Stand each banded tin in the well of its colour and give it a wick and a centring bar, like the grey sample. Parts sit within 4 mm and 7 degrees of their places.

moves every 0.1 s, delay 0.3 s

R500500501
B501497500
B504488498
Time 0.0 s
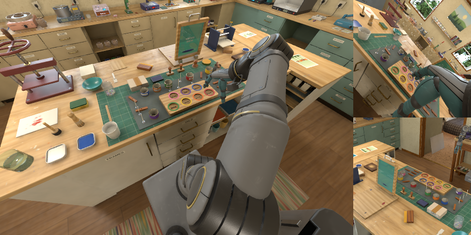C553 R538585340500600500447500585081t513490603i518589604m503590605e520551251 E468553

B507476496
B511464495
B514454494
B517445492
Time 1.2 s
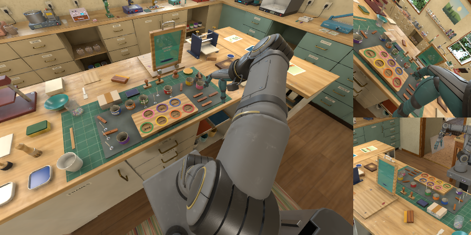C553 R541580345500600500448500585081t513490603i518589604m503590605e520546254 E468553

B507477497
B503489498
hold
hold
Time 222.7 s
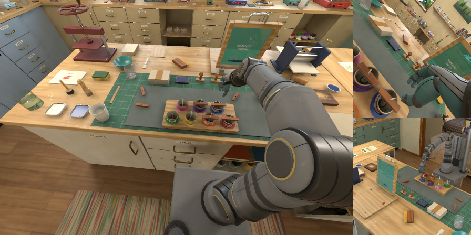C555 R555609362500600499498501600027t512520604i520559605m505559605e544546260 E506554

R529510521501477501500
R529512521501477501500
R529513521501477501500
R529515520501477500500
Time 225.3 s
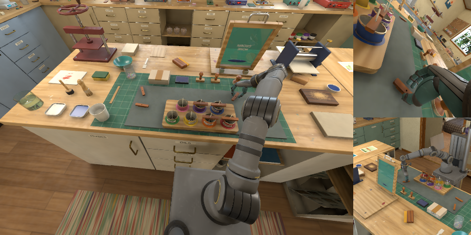C555 R586636384500600500424500566020t513523604i520555606m505556605e561578308 E506554

Rt500499500i499499499m500495500
Rt500503499i499497499m500499500
Rt501508498i499496499m500499499
Rt501512496i499494498m500498498
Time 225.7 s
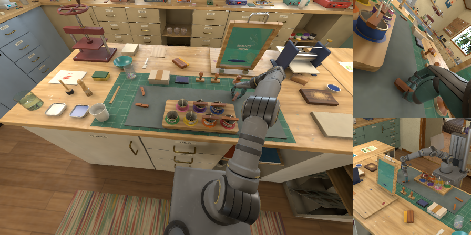C555 R586638384500600500425500566013t513526605i521550606m505552605e561578308 E506554

Rt501513496i499494498m500497498
Ri499493498m500496499
R499500500t501511497m500495498
R499500499
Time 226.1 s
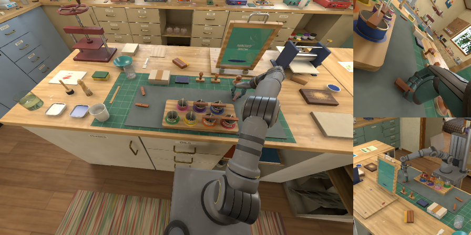C555 R586639384500600500425500566011t513527604i520550606m505552605e561578308 E506554

hold
hold
hold
hold
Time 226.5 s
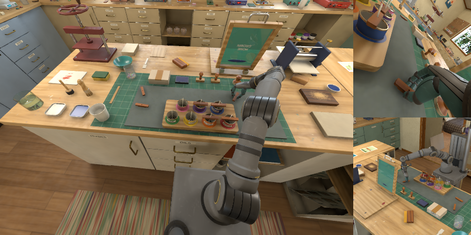C555 R586639383500600500425500566011t512527604i521549606m506551605e561578308 E506554

R499492499500501500500t502510497i498494498m499496499e495497500
R495483499500503500500t502509497i499495498m499497499
R483473496500506500500t502508498
R470469493500510500500t502507498i499496498m500498499
R456470488500515500500i499496499
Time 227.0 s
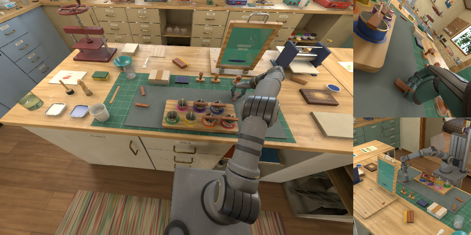C555 R586637383500600500425500566011t512527604i520549606m505552605e560578308 E506554

R448472485500518500500t501506498
R443476483500520500500t501506499
R441478483500520500500
R440481483500521500500
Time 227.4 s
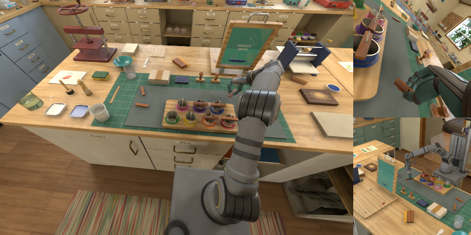C555 R575628381500600500434500575012t513527604i521550606m505552605e552567302 E506554

R440483483500521500500m500499500
R439484483500521501500
R439485483499521501500i499496499
R439486483499521501500m500498499
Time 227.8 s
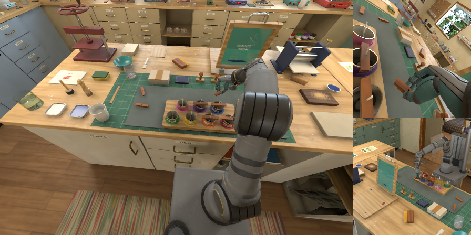C555 R554620375501600500455500589012t513527605i521550606m505552605e540554286 E506554

R439487484499521500500
R440488484500521500500t501505498
R442489485501520500500
R450492487501518500500
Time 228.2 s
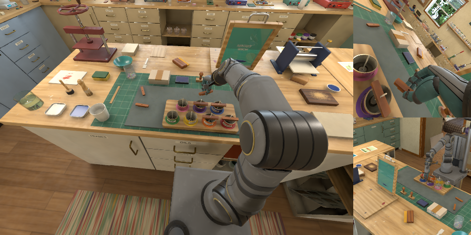C555 R533615369500600499478501598012t513527605i520550606m505552605e537548271 E506554

R459496490501516500500
R471501493500512500500
R481504495500508501500
R491504497
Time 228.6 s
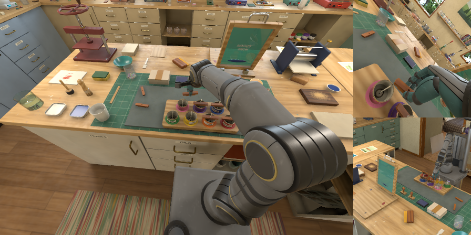C555 R514612364500600500501500600012t513527604i520550606m505552605e537547265 E506554

hold
hold
hold
hold
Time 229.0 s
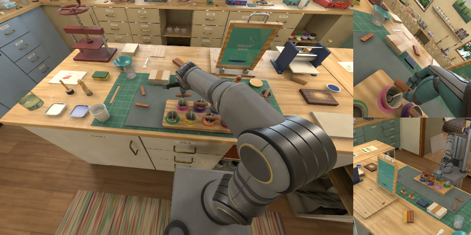C555 R507613362500600500510500600012t513527604i520550606m505552605e535547265 E506554

hold
R502500501
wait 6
R501503501500507500500
R501506501500512500500
R500511500500511499500
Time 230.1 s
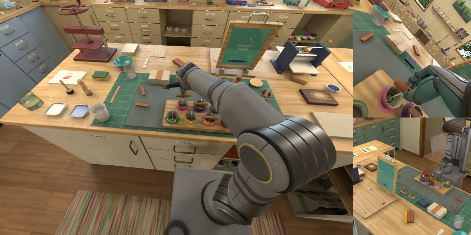C555 R507613362500600500510500600012t513527604i520550606m505552605e535547265 E506554

R500514500
R501519500
R501521501
R501520501
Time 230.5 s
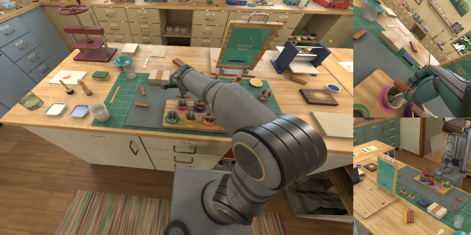C555 R507616362500600500521500598012t513527604i520550606m505552605e533547266 E506554

R501517500
R501513500
R501509500
R501506500
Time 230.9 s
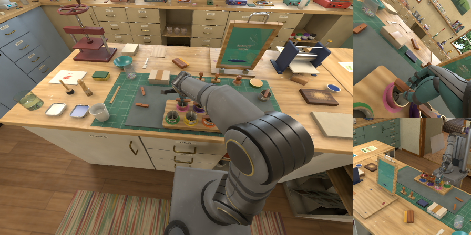C555 R507623363501600500521500598012t513527604i520550606m505552605e531548268 E506554

R501504500
hold
hold
hold
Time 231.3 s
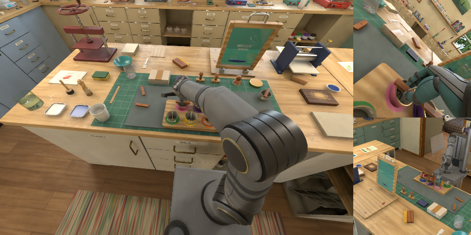C555 R507626362501600500521500598012t513527604i520550606m505552605e530548269 E506554

Rt500503500i500498500m500499500
R501499501t500501500i500500501m500500501
R501498501t500499500i500501500m500501500
R501496501t500498499i500502499m500502499
R501490500t500498499i500502499m500503499
R500481500t500497500i500503500m500503500
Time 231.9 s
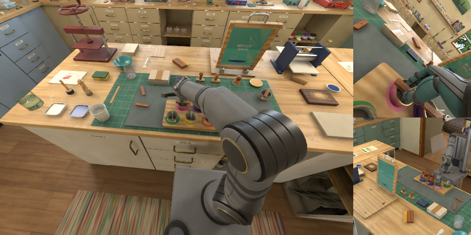C555 R507626362501600500521500598013t513526605i521550607m505552605e530548269 E506554

R500467500t500495501i499509500m500505501
R496458501i499507500
R480463502i500505499m500503500
R461476504t500499500e480505505
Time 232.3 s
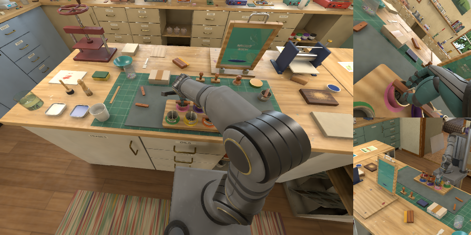C555 R507623362501600500521500598018t513524604i521553606m505555605e531548268 E506554

R445492506
R439503506
R438511506500500501500
R439515506
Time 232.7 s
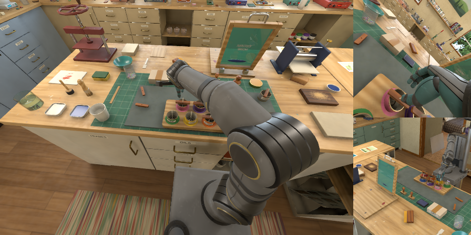C555 R501611363500600500521500598027t512520605i520559605m505559605e530548267 E506554

R440518506
R441521506
R443523506
R448525505
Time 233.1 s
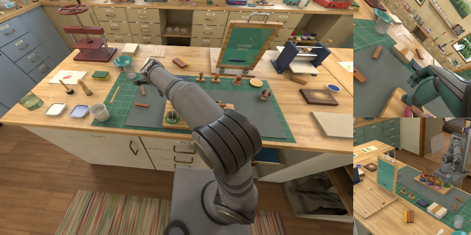C555 R480613365500600500521500598027t512520605i520560605m505559605e517553273 E506554

R458526505
R468526503
R481522502
R491518501500499500500
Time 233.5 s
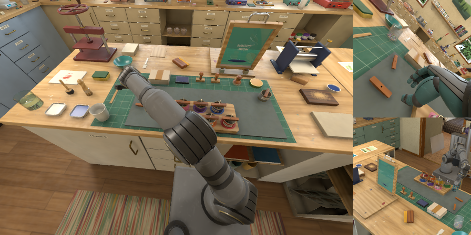C555 R460621367500600500521500598027t512520605i520560605m505559605e504563279 E506554

hold
R500505500
hold
R501500500
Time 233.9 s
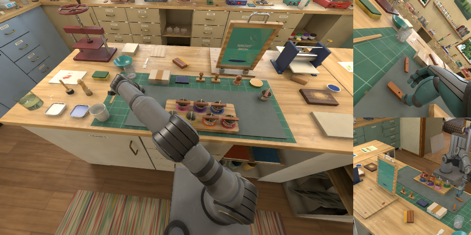C555 R451629368500600500521500598027t512520605i520560605m505559605e498570282 E506554

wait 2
R501503500
R501507500
R501513500
R501515500t500504500i500498500m500498500
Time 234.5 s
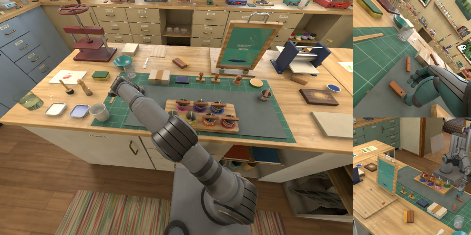C555 R451630368500600500520500598027t512520605i520560605m505559605e498570282 E506554

R500515500t500506500i500495500m500496500
R501513500t500506500m500496500
R501509500t500505500i500495500m500495500
R501506500t500505500i500495500m500495500
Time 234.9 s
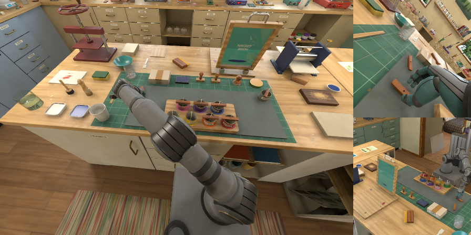C555 R451634368500600500520500598026t512520605i520559605m505559605e497571282 E506554

Rt500505500i500495500m500495500
Rt500500499i500497500m500500501
Rt501504498i499499499m500499499
Rt501509497i499497499m500497498
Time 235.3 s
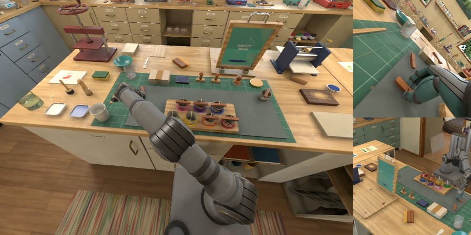C555 R451638368500600500520500598014t513527605i520553605m505553605e496572283 E506554

Rt501512496i499496498m500495497
R502498500t501510497i499496499m500496498
R503490500t501507498
R507481497t501506499i499497499m499497499
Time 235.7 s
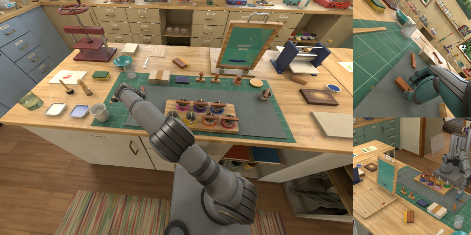C555 R451638368500600500520500598012t513528604i520552605m505552605e496572283 E506554

R518471491500499501500t501505499
R530465483500498501500
R542462477500497500500i500498499m500498499
R549463472500497500500t500505499
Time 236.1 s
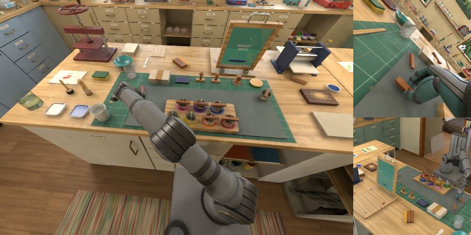C555 R451636368500600500520500598011t513528604i520552605m506552605e497571282 E506554

R553466470500497499500i500498500
R555469469500497500500t500504499
R555472469499496499500
R554476469499496500500
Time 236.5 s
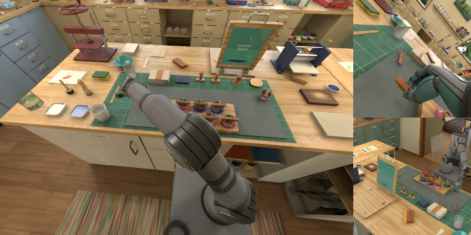C555 R463624361499600500517500598012t513528604i520553605m505552605e508558274 E506554

R550482472499497499500
R543488476500497499500m500498500
R530498483
R519504490
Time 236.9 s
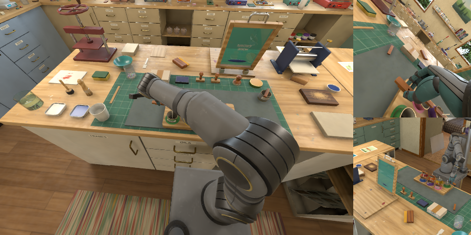C555 R481614350499600500513500599012t513528605i520553605m505552605e529548264 E506554

R509506496499500500500
hold
hold
hold
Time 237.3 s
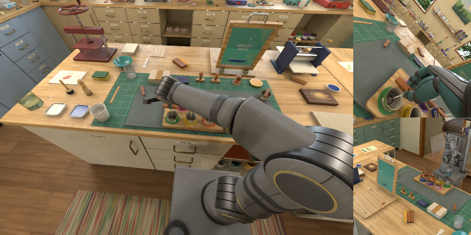C555 R493612343500600501510499599012t513528605i520553605m505553605e544546259 E506554

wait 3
R500503501500499500500
R500506501500498500500
R501511501
R501514501
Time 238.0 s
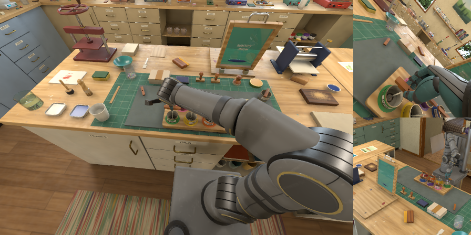C555 R494613342500600500510500599012t513528605i520553605m505553605e544546259 E506554

R501519500
R501522500
R501521500
R501518500
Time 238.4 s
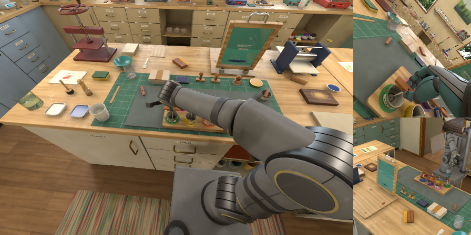C555 R494616343500600500509500600012t513528605i520553605m505553605e543546259 E506554

R501513500
R501510500
R501506501
R501503501
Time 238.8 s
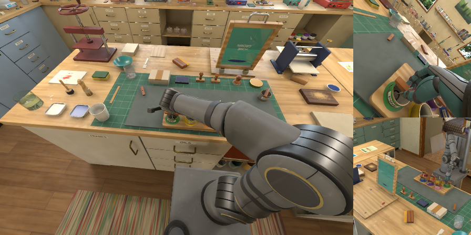C555 R494623343500600500509500600012t513528605i520553605m505553605e541546260 E506554

R501501501
hold
hold
Rt500502499i500499499m500499499
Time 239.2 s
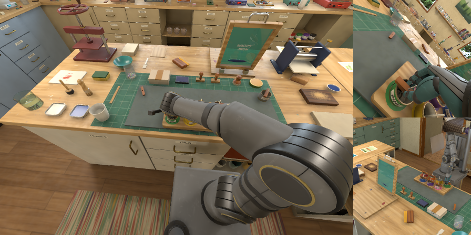C555 R494626343500600500509500600012t513528605i520553605m505553605e540546261 E506554

R500499500t500500501i500500501m500500501
R500498500t500499500i500501500m500501500
R501496500t500498500i500502500m500502500
R501491501t500498499i500503499m500503499
R501484501t500497500i500503500m500503500
R501477501t500494500i500505500m500505500
R501473500
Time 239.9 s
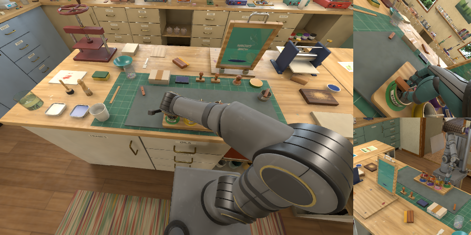C555 R494625342500600500509500600015t512526605i520554605m505554605e540546261 E506554

R501476500i500502500
R501481500
hold
hold
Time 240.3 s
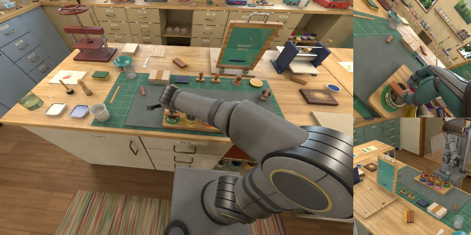C555 R494617343500600500509500600026t512521605i520559605m505559605e543546259 E506554

hold
hold
B500503500
B500511500
B500523500
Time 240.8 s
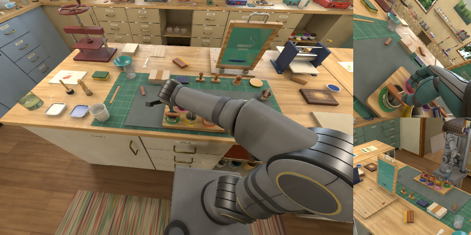C555 R494614342500600500509500600027t512520605i520559605m505559605e544546259 E506554

B500535501
R498500501 B500546501
B500555501
B500562500
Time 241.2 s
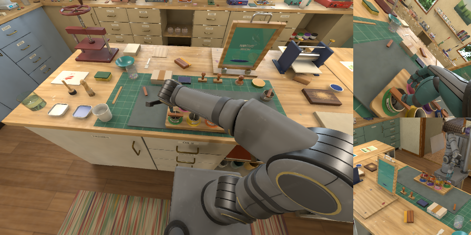C554 R497611342499600500509500600027t512520605i520559605m505559605e549543258 E506554

B500567500
B500569501
B500568501
B500565501
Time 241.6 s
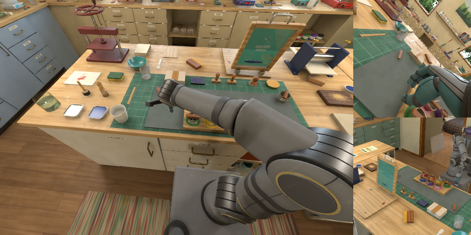C555 R486610348500600500508500600027t512520605i520559605m505559605e539543264 E506554

B500560500
B500552501
B500543501
B500532500
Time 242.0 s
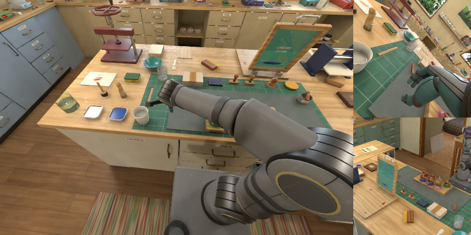C554 R492609345500600500508500600027t512520605i520559605m505559605e546541261 E506554

B500520500
B500508500
hold
hold
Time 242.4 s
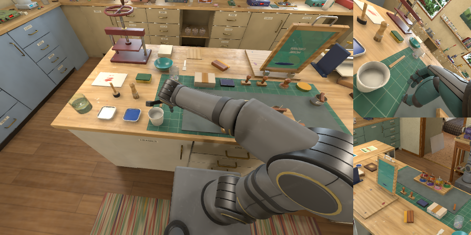C554 R490611343500600500508500600027t512520605i520559605m505559605e543543260 E506554

hold
hold
hold
R501501501
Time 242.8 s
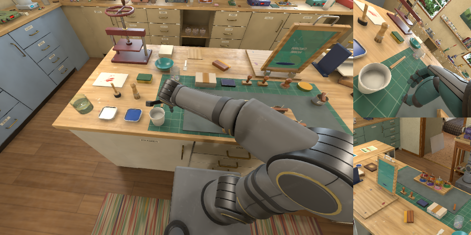C554 R496607348500600500508500600027t512520605i520559605m505559605e547539264 E506554

R503505503500502500500
R505510507500505500500
R509511514500510500500
R512509521500515500500
R516506527500519500500
